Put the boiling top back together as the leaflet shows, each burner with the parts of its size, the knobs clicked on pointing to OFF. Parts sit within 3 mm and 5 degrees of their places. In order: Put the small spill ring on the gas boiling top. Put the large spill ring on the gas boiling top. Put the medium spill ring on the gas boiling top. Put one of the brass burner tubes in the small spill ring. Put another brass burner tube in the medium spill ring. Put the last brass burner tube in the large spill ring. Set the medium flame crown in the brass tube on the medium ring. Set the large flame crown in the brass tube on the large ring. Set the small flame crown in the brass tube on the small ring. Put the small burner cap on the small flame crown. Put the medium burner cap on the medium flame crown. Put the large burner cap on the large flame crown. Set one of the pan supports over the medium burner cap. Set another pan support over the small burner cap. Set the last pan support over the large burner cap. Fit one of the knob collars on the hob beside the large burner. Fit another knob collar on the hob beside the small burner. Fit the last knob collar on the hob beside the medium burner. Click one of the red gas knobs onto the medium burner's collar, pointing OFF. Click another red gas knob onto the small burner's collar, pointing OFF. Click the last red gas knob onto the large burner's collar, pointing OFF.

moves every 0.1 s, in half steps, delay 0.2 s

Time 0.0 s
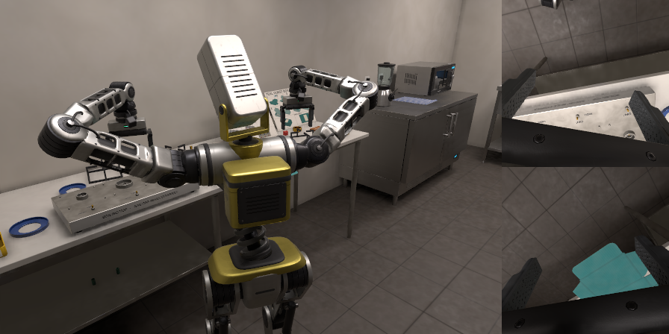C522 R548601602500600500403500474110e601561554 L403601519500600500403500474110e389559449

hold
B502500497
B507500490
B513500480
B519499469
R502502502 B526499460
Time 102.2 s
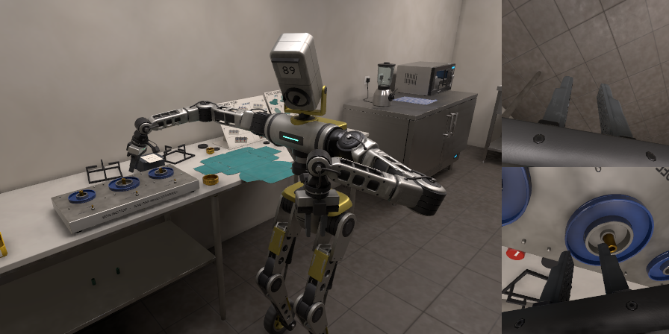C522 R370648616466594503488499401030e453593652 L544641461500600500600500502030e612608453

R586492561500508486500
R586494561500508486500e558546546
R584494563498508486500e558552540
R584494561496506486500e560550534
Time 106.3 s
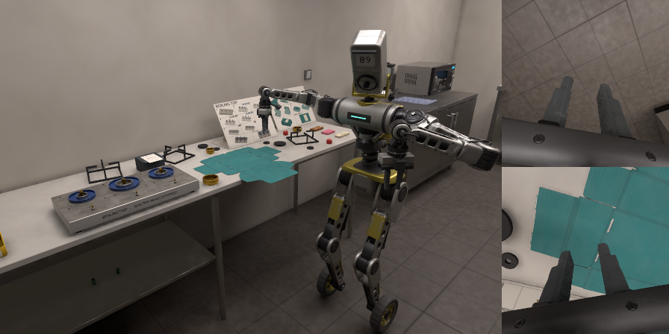C522 R523641738500600500467500406030e592602753 L628641534500600500600500501030e696608525

B465500499
B472500500
B479500500
B487500500
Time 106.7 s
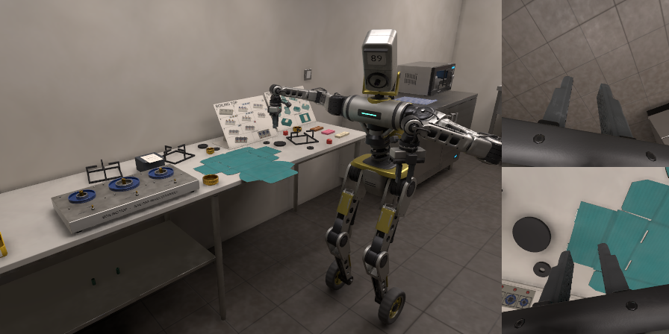C522 R540641751500600500467500406030e609602767 L643641547500600500600500500030e712608538

B494500499
B499500493
B501500481
B500500467
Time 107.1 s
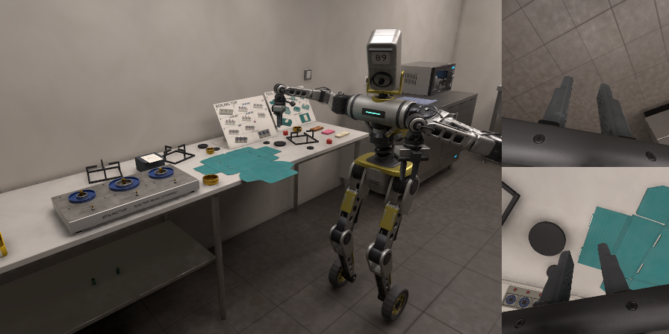C522 R543641754500600500467500406030e612602770 L647641550500600500600500500030e715608541

R502500502 L498500502 B500500455
R502500504 B500500444
L498500500 B500500436
B499500431
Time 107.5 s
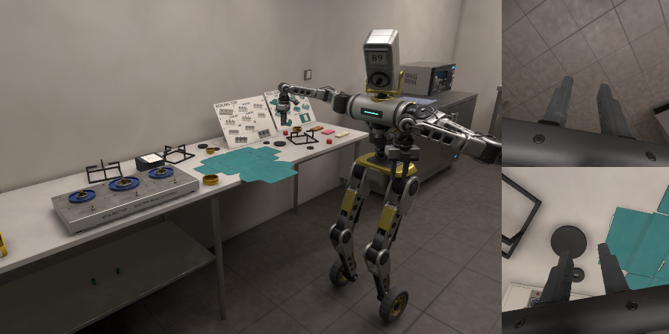C522 R552641765500600500458500409030e622601774 L636641552500600500600500491030e703609536

R502500500 B499500429
R502500500 B500500430
B500500434
B500500441
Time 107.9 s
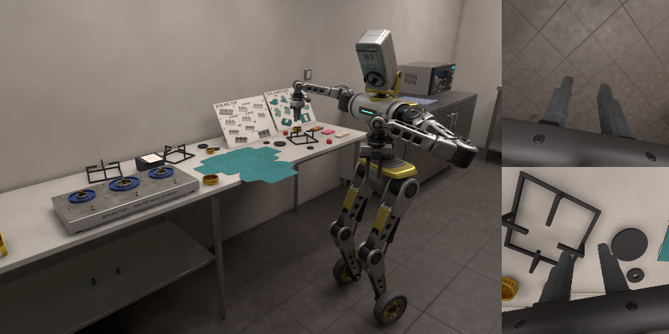C522 R577641786500600500440500420030e647601779 L614641560500600500596500470030e676609530

B500500451
B500500463
R498500498 B500500476
L500500498 B500500489
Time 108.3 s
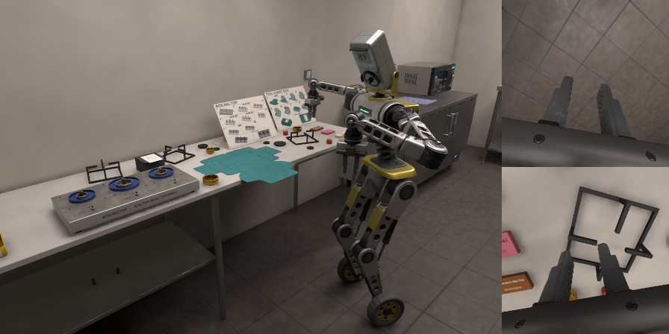C522 R604641800500600500425500433030e673602780 L595641571500600500588500452030e649609530

R496500498 L502500498
hold
R500500500
hold
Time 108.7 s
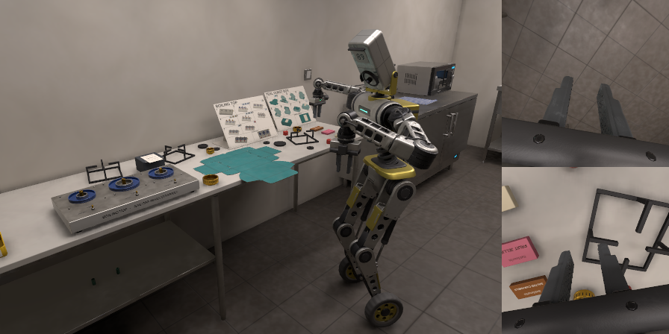C522 R607641802500600500423500436030e675601780 L593641573500600500586500449030e647608531

hold
hold
R492506518504508502540e498486502
R482512536506516506540e494478504
R474518554510522508532
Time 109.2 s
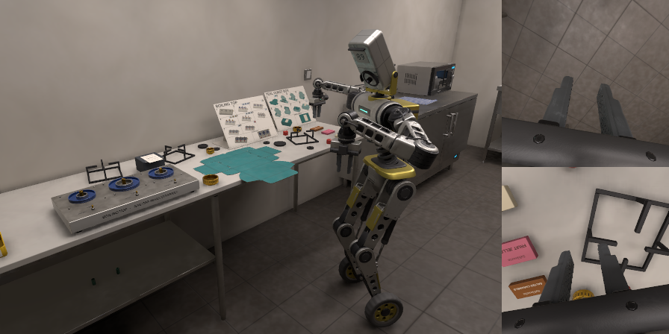C522 R607642803499600501422500438050e674600780 L593641573500600500586500449030e647609531

R468522566514528508500
R466522572516532508500
R466522574516532508500
R466522574516532508500e460506514 Le500502500
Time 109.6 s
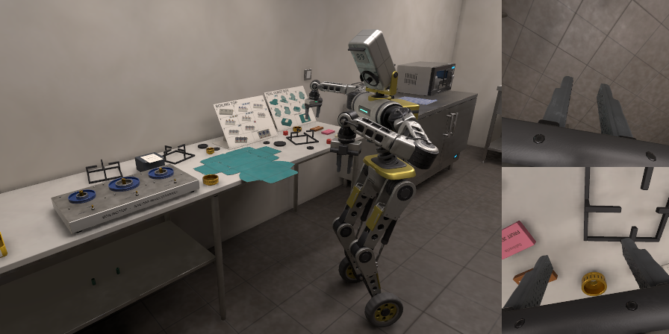C522 R600646817495599511411500455082e669598783 L593641573500600500586500449030e647608531

R466522574518532506500e456506514
R468522574518532504500e452502512
R468524574518532504500e448502510
R468524574518532504500e440500512
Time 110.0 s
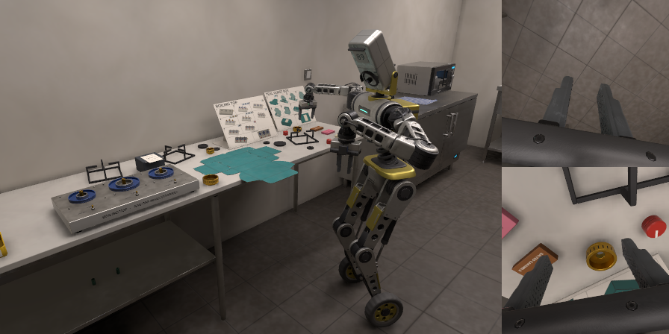C522 R593651833495597524403501478082e659599786 L593641573500600500586500449030e647609531

R470526572518530502500e436500508
R474528562516528500500
R476528552514524502500
R484528536510514500500
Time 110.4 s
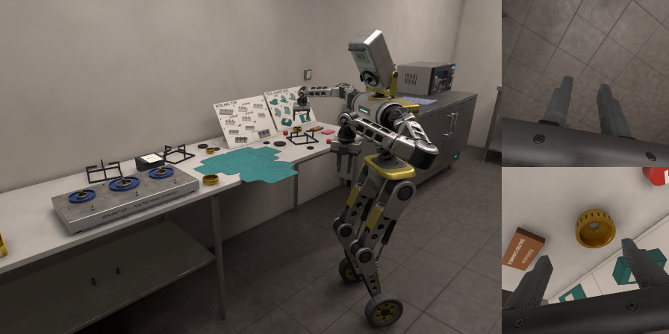C522 R586657848501593536400501501082e645599788 L593641573500600500586500449030e647609531

R494526518506508500500
R498516506
hold
hold
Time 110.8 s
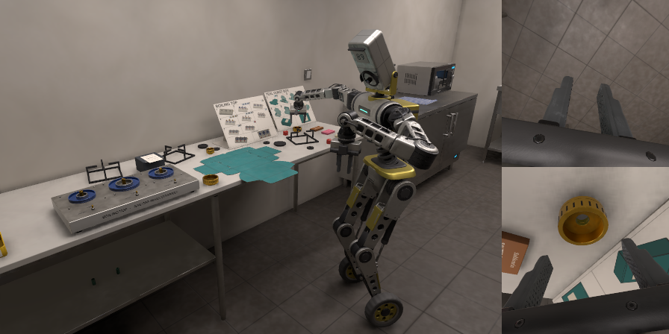C522 R584662853504591541400500509082e638599788 L593641573500600500586500449030e647609531

hold
hold
R498500500
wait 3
R498520496
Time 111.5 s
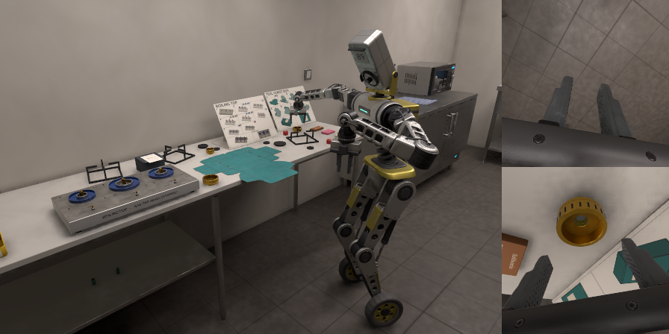C522 R584663853503591541400500509082e638599788 L593641573500600500586500449030e647609531

R498538494
R498542496
R500538498
R500532500
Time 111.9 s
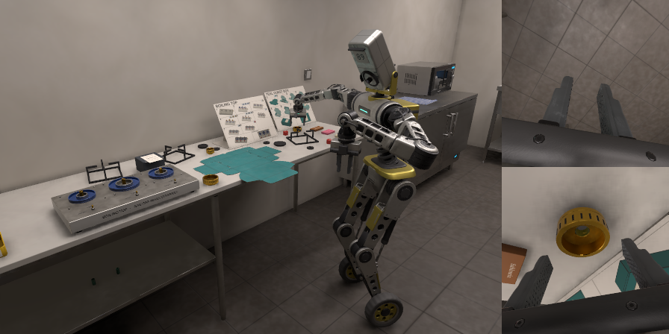C522 R583669853504591541400500509082e636599788 L593641573500600500586500449030e647609531

R500522500
R500512500
hold
hold
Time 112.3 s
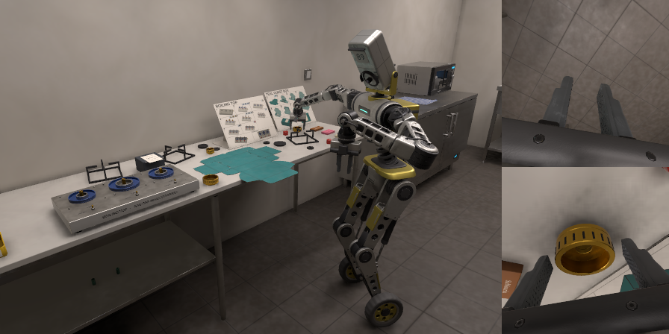C522 R584674853504591541400500509082e634599787 L593641573500600500586500449030e647609531

R498498500500500500460
R498500500500500500460
R500500500500500500460
R500500500500500500490
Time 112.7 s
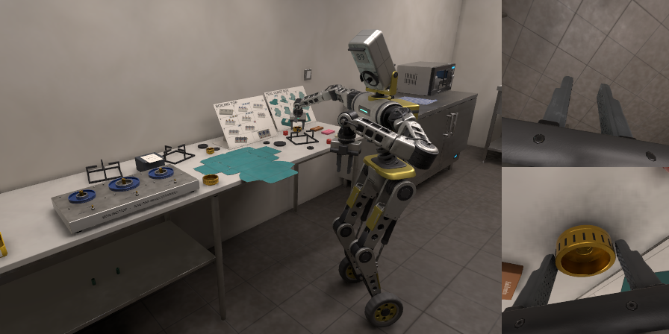C522 R583674853504591541400500509063e634599787 L593641573500600500586500449030e647609531

R500500500500500500490
R500500500500500500490
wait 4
R496480492500498500500
R492460480500496500500
R484444456500492500500
R476434436500488500500e546498498
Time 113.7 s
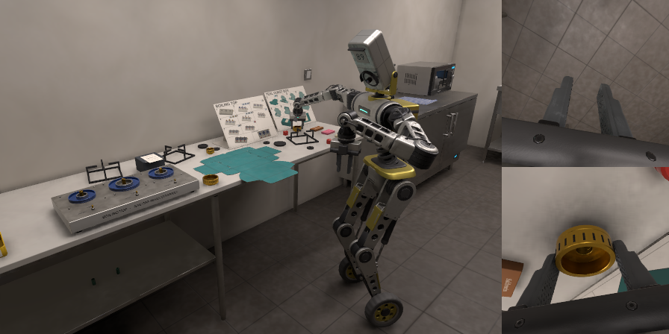C522 R582670850503591541400500507063e637599788 L593641573500600500586500449030e647609531

R472432424500486500500e540502500
R471440416500484500500e528500500
R467456410500482500500e516498500
R463468404500482500500e504500500
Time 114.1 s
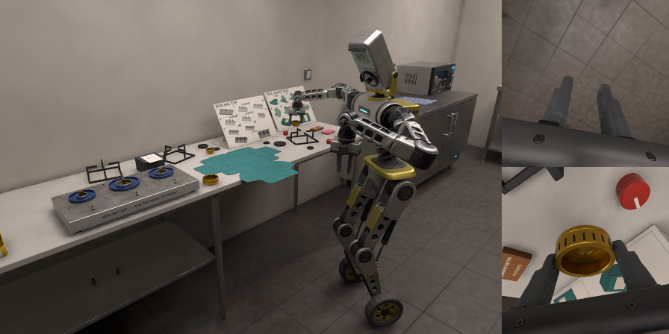C522 R577656834498591541400500496063e645598788 L593641573500600500586500450030e647609531

R463478400498480500500e496502500
R463484398498480500500
R461486396500480500500
R461486396500480498500
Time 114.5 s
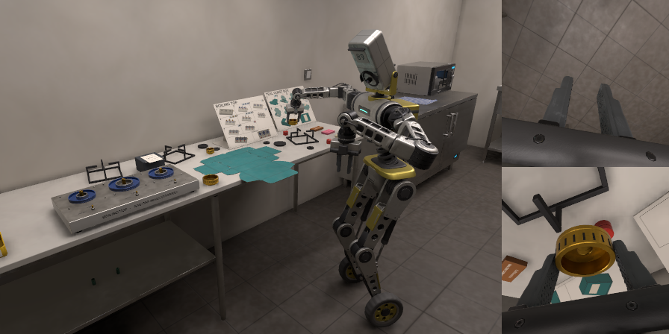C522 R569651813492591540402500482063e645598788 L593641573500600500586500449030e647609531

R463488398498480498500
R463488398498480500500
R463486398500480500500
R463484398500480500500
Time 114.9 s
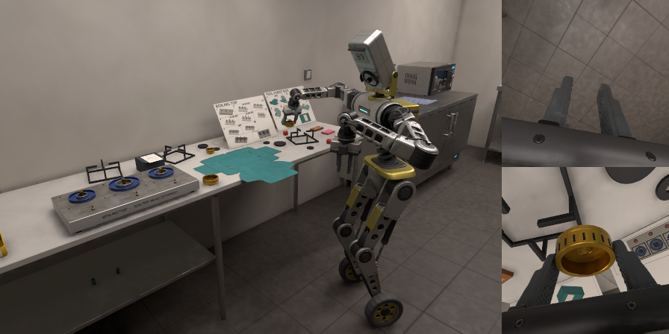C522 R562648793488591539405500469063e640598788 L593641573500600500586500449030e647609531

R463486398500482500500
R463486398500482500500
R463486398498480500500
R463486398498480500500e428494478
